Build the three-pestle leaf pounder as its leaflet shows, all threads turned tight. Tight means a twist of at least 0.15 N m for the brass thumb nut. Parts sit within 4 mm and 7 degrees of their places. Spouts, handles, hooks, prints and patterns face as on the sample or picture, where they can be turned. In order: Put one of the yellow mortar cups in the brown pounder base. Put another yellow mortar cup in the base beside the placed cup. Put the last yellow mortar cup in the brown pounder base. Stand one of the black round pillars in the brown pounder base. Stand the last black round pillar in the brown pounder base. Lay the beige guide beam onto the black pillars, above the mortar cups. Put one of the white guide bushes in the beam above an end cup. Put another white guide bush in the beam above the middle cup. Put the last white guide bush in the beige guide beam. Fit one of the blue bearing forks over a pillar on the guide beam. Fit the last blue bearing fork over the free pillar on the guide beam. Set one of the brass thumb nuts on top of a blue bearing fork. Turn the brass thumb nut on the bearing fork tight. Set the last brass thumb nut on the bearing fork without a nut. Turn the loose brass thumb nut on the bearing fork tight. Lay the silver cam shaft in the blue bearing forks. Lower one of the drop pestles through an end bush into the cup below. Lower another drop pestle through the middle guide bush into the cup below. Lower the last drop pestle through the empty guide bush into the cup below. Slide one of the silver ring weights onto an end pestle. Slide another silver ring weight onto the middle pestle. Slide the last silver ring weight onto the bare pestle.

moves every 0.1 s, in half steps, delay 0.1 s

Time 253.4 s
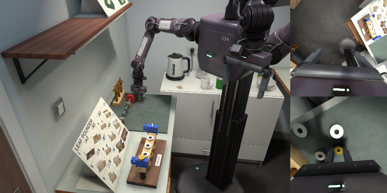C531 R479728614500600499588500453027e510589623 L571590408500600500438500578110e641522437

hold
R504498501
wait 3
R502486500
R505472497
R512452487500498500500
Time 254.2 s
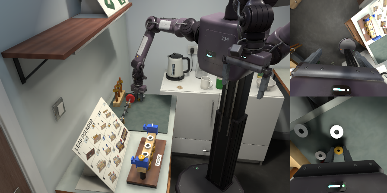C531 R479726614500600500588500453027e511589623 L570590408500600500438500578110e641522437

R519438476500494500500
R533440454500484500500
R547448436500472500500
R548456428500466500500
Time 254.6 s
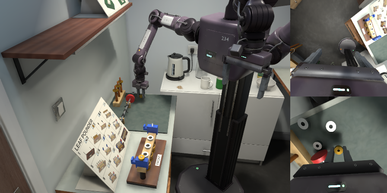C531 R485714607500600500592500461027e516580628 L571589408500600500438500578110e641522437

R544462427500464500500
R542466427500462500500e511498508
R540466427500462500500
R537466424500464500500
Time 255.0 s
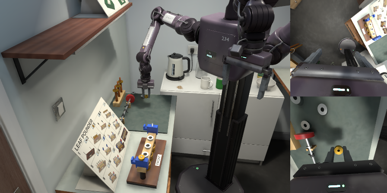C531 R494706591500600500599500488027e520577630 L571590408500600500438500578110e641522437

R537468422500464500500
R533468422498462500500
R529468421500462500500
R525468421500464500500
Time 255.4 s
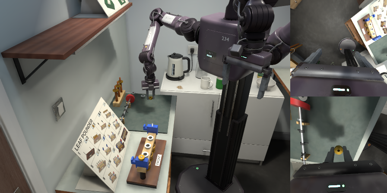C531 R501699574500600499599500517027e518579629 L571589408500600500438500578110e641522437

R523470420500464500500
R521472420500462498500
R517470418500462500500
R515470417500464500500
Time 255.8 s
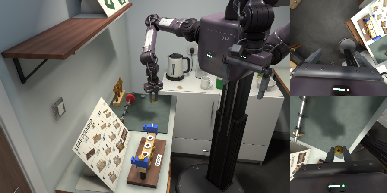C531 R505692556500600500590500545027e510586623 L571590408500600500438500578110e641522437

R511472419500464500500
R507474418500462500500
R505474418500462500500
R503474416500464500500e449516412
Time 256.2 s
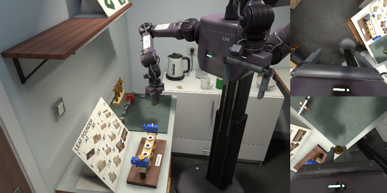C531 R507686537500600500573500568027e499596610 L571590408500600500438500578110e641522437

R501474417500464500500e450492406
R497474419500462500500e456476405
R495476419500462500500e464464406
R491478420498464500500e472454407
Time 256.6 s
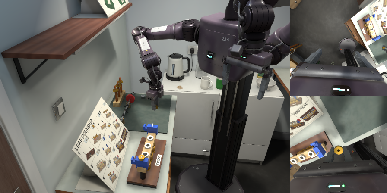C531 R506681519501600500551500586027e489595590 L571590407500600500438500578110e641523437

R488478422498466500500e480446412
R487478430500470500500e488452422
R488482440500478500500e496454429
R492492456498486500500e502464444
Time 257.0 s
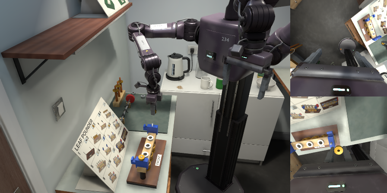C531 R503677502501600500528500596027e485585571 L571590407500600500438500578110e642522437

R492496471498492502500
R496502483
R499506492
R500504498500500500500
